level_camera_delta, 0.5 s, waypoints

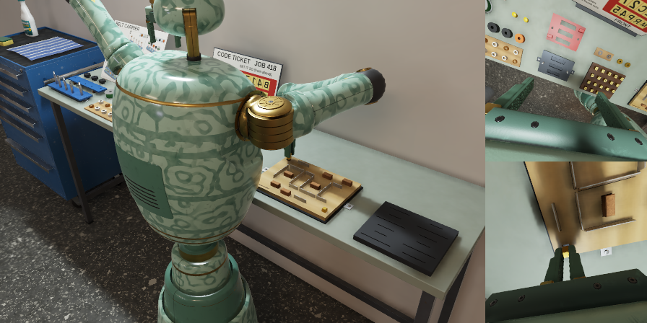R 133 764 1245, 0 100 0, -66 0 -75, 11. L -295 458 1538, 0 100 0, 84 0 -54, 110. Base. Camera 1692, -2 54 84, 100 3 0

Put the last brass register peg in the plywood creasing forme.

R500511500500500500489 L500500500 B500500500
